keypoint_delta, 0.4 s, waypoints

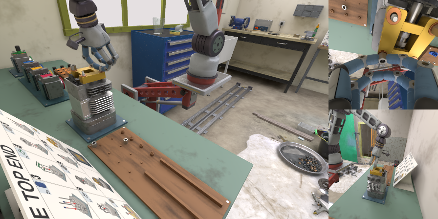R -201 209 598, 13 96 26, -89 0 45, 9, tips 18 -13 131, 18 12 130, -18 5 129, -18 -5 129. Camera 445, 4 53 85, 100 -7 0

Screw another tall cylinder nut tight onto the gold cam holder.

R494501509514500453554500465t500519485i500472478m500475479r500525479
